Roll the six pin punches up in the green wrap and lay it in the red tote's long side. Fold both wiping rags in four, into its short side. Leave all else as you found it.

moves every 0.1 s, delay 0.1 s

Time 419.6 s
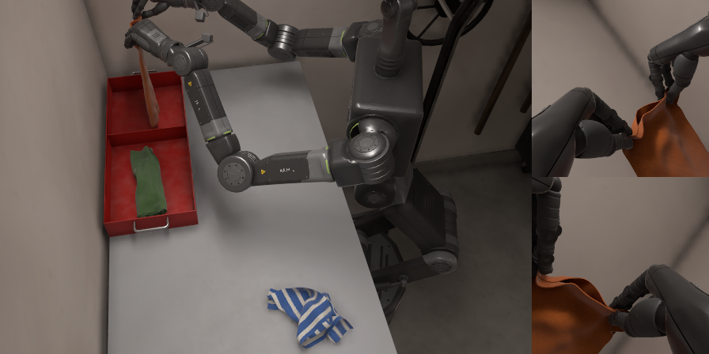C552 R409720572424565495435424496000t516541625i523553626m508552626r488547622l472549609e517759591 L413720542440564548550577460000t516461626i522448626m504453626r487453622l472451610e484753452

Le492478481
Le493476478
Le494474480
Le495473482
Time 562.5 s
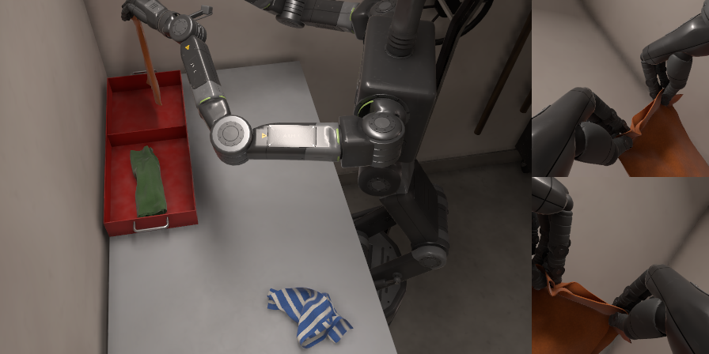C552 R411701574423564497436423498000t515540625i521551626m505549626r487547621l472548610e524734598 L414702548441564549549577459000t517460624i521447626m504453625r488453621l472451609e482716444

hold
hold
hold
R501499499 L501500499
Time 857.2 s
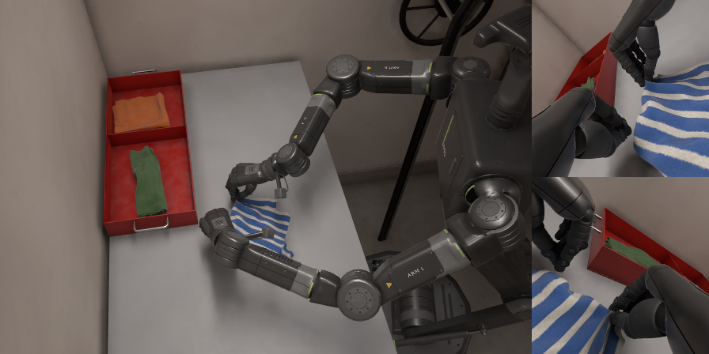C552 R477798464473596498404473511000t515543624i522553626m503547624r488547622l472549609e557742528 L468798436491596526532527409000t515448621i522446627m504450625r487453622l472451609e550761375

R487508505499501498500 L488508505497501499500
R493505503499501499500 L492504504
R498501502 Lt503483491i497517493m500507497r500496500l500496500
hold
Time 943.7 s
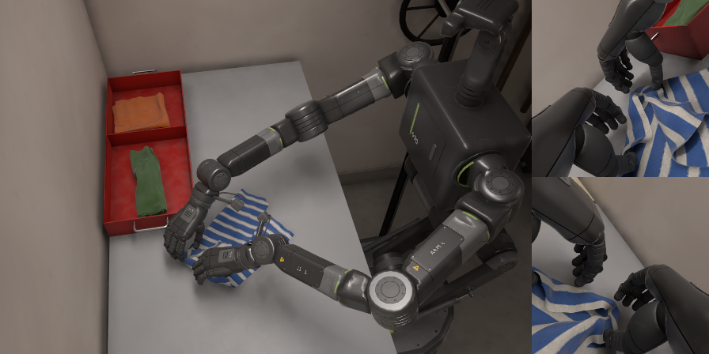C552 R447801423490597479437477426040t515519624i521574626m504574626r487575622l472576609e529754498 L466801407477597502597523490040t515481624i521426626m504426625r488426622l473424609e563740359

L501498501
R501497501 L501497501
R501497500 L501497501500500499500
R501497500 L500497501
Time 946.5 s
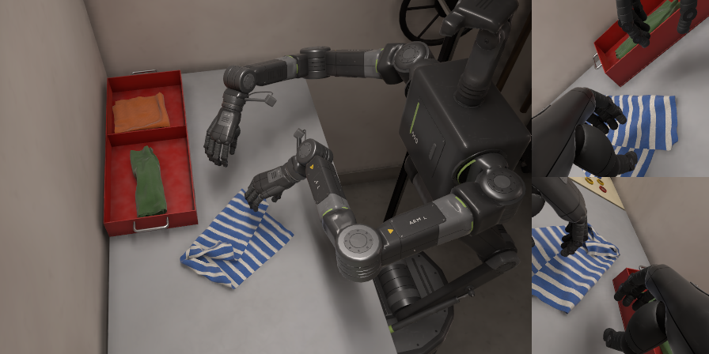C552 R474780491495599486461485409040t515519624i521574626m504575626r487575622l472576609e542757566 L501790459491600499599509512040t515481624i521426625m504426625r488426622l473424609e547736385

R502499499
hold
hold
hold
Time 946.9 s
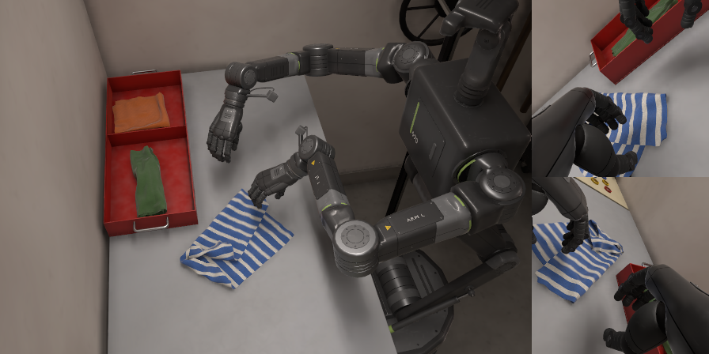C552 R474780491495599487462486408040t515519624i521574626m504575626r487575622l472576609e542757566 L501790459491600499599509513040t515481624i521426625m504426625r488426622l473424609e547736385

L494506505500506499500
L487514510500513498500
L483520512500516498500
L484519513501516498500
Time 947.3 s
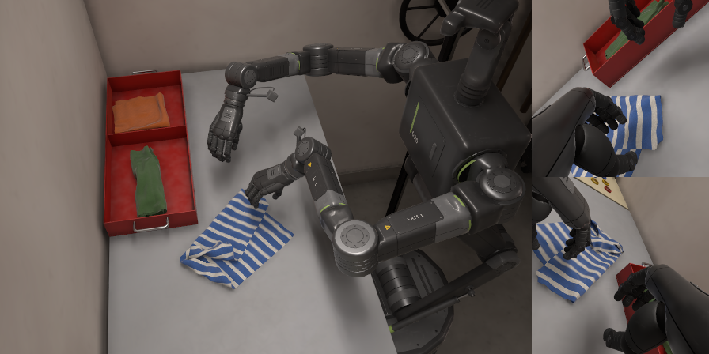C552 R475780492495599487462486408040t515519624i521574626m504575626r487575622l472576609e542757566 L498794462494600499600507502040t515481624i521426625m504426625r488426622l473424609e547738387

L486517512501515498500
L489516509500513498500
L493512505500508499500e499502505
L497508502
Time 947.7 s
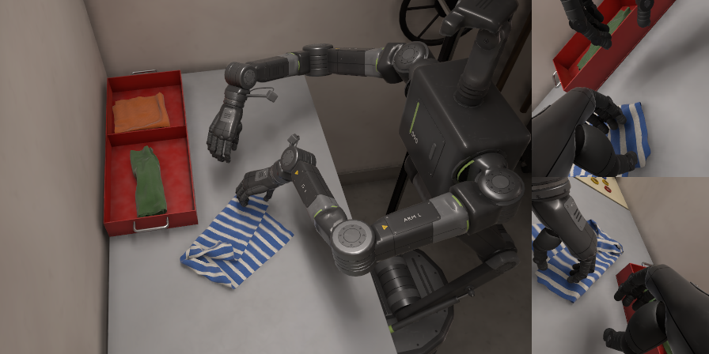C552 R474780491495599487462486408040t515519624i521574626m504575626r487575622l472576609e542757566 L493802467497600500598503482040t515481624i521426625m504426625r488426622l473424609e547741389

L500506501
L501506500
L501506499
L501506499
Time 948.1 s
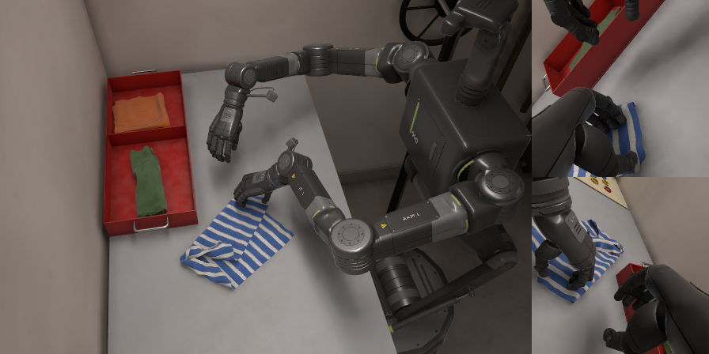C552 R475780491495599487462486408040t515519624i521574626m504575626r487575622l472576609e542757566 L492804468497600500598503481040t515481624i521426625m504426625r488426622l473424609e547742390

hold
hold
hold
Lt500498500i500503500m500503500r500503500l500503500
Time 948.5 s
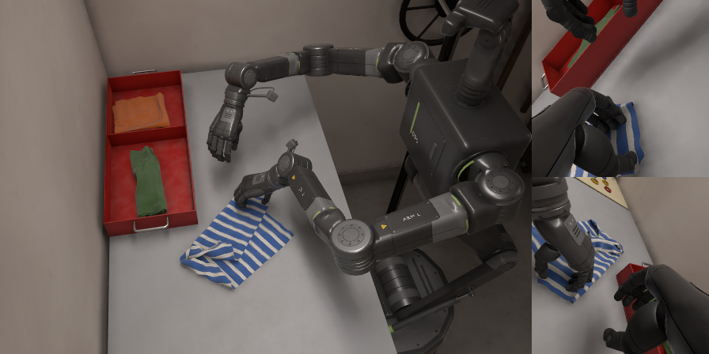C552 R475780491495599487462486408040t515519624i521574626m504575626r487575622l472576609e542757566 L492805468497600501598503481039t515481624i521426625m504426625r488426622l473424609e547742390

L500502499t500496500i500505500m500505500r500506500l500505500
Li500505500m500505500l500505500
L500502499t500496500i500505500m500505500r500506500l500505500
L500502499500500501500t501496500i500505500m500505500r500506500l500505500
L499502499t501496500i500505500m500505500r500506500l500505500
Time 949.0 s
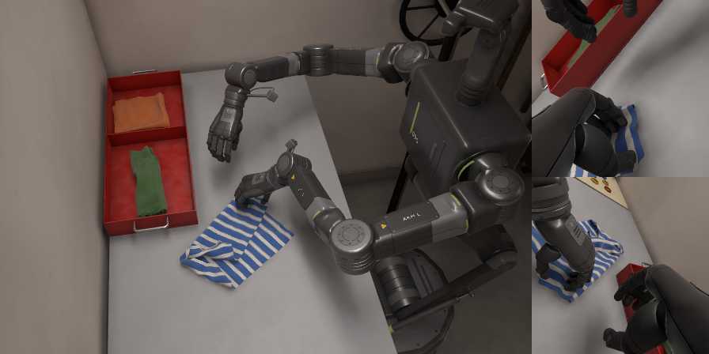C552 R475780491495599487462486408040t515519624i521574626m504575626r487575622l472576609e542757566 L492805468497600501598503481032t514479624i521432626m504432625r488433622l473430609e547742390

Lt501495500i500506500m500505500r500506500l500505500
L500502499500500501500i500506500m500505500r500506500l500505500
L500502499t500495500i500506500m500505500r500506500l500505500
L500502499500500502500t500495500i500506500m500505500r500506500l500505500
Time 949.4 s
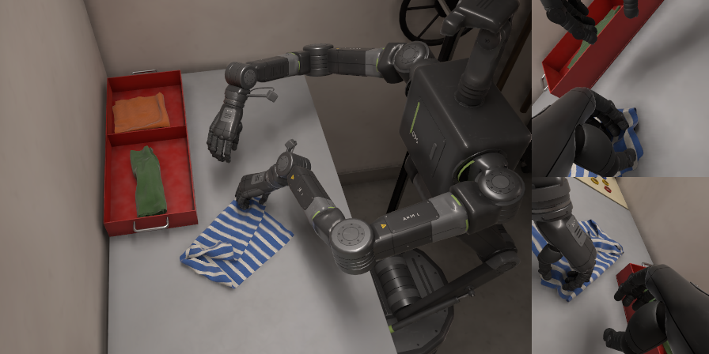C552 R475780491495599487462486408040t515519624i521574626m504575626r487575622l472576609e542757566 L491805468496600501598504481022t515476624i521438626m504439625r488441622l473436609e547743390

Lt500494500i500506500m500505500r500506500l500505500
L500502499t500494500i500507500m500505500r500506499l500505500
Lt501494500i500507500m500505500r500506499l500505500
L500502499501500501500t501494500i500508499m500505500r500506500l500505500
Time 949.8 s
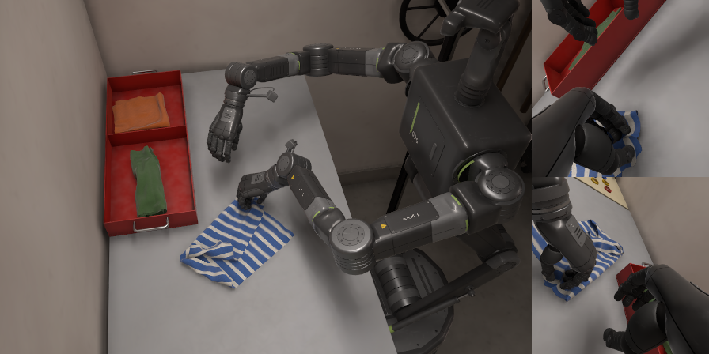C552 R475780491495599487462486408040t515519624i521574626m504575626r487575622l472576609e542757566 L491805468495600501598505481011t514471625i521445626m504445626r488448622l472442609e547743390

L500502499t501493500i500508498m500506500l500505500
Lt500493499m500506499l500505500
Lt500492499m500506499l500505500
Lt501490497i499505498m500503498
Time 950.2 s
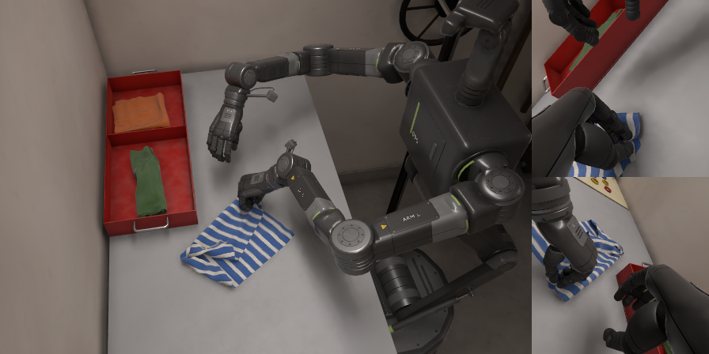C552 R475780491495599487462486408040t515519624i521574626m504575626r487575622l472576609e542757566 L490805468494600502598506481001t515467625i521452625m504450626r488453622l472449609e547743390

Lt503474490i498513494m501506496
Lt505461481i497520490m501510494
Lt506458477i497523488m501512494
Lm502511494
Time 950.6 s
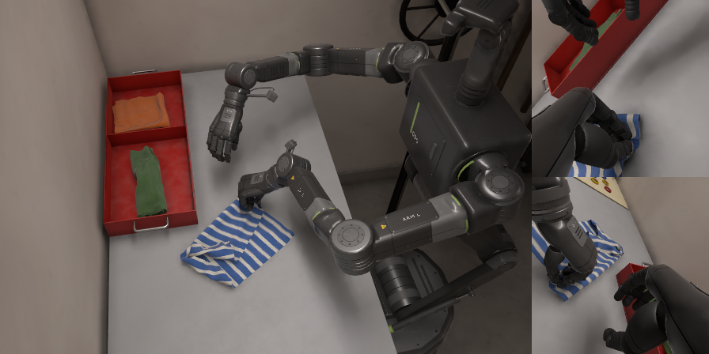C552 R475780492495599487462486408040t515519624i521574626m504575626r487575622l472576609e542757566 L490805468494600502598506481000t514464624i521452625m502452624r488453622l472451609e547743390

Lt506459477m503511494
Lt506459477
hold
hold
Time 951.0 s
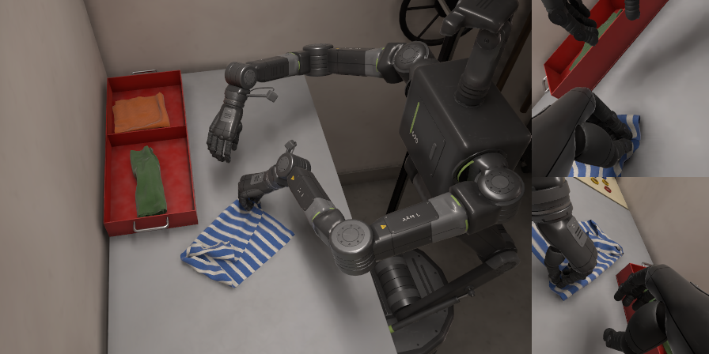C552 R475780492495599487462486408040t515519624i521574626m504575626r487575622l472576609e542757566 L490805468494600502598506481000t515460623i521456623m502452625r488453622l472451609e547743390

hold
L501498497500500501500
L502494497
L502491497500501501500t507464479
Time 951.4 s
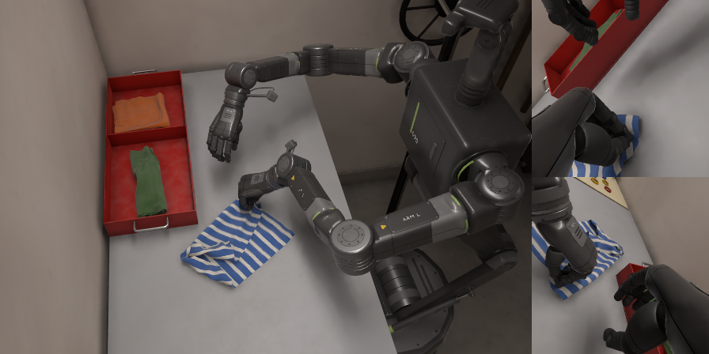C552 R475780492495599487462486408040t515519624i521574626m504575626r487575622l472576609e542757566 L490805468493600501598507481000t513458623i521456624m502451625r488453622l472451609e547743389

L502490498500502501500
L502490497
L503489498500501501500m504514492
L502489497500501501500
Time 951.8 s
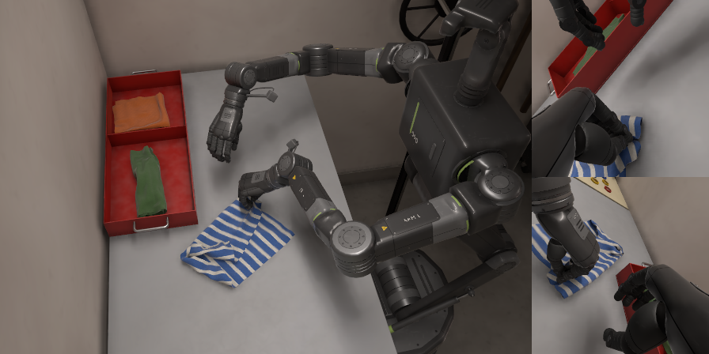C552 R474780491495599487462486408040t515519624i521574626m504575626r487575622l472576609e542757566 L491802467492600502598508479000t512456622i521456623m501449626r488453622l472451609e548741388

L502490497500501501500m504515492
L501493498
hold
L501499500
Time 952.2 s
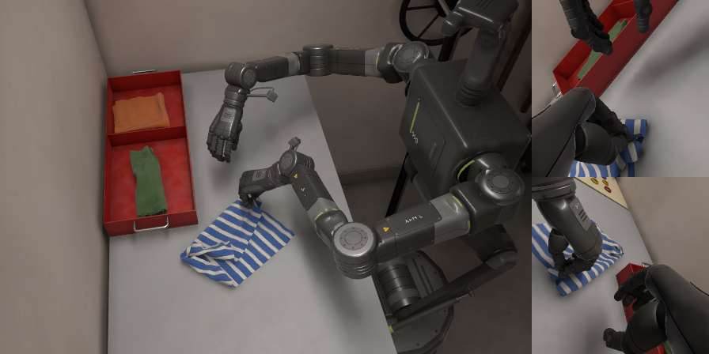C552 R475780491495599487462486408040t515519624i521574626m504575626r487575622l472576609e542757566 L491799466492600502597509478000t513456622i521456623m503449627r488453622l472451609e548740387

hold
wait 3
L501499498
Le500496499
hold
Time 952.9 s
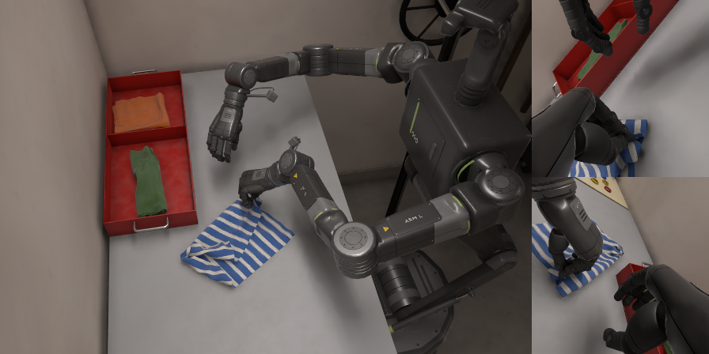C552 R475780491495599487462486408040t515519624i521574626m504575626r487575622l472576609e542757566 L491799466492600502597509478000t513456622i521456623m503449627r488453622l472451609e548740386

hold
hold
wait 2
L505494495500502501500
L508490491500504501500
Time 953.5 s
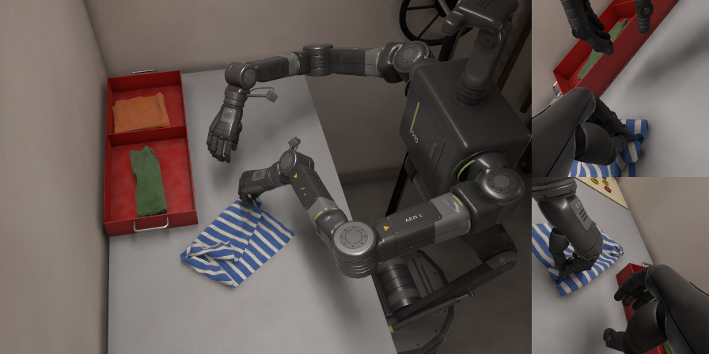C552 R474780491495599487462486408040t515519624i521574626m504575626r487575622l472576609e543756566 L491799466492600502597509478000t513456622i521456623m503449627r488453622l472451609e548739386

L508488488501505501500
L508488488501505500500
L508489488500505500500
L509489489500505501500
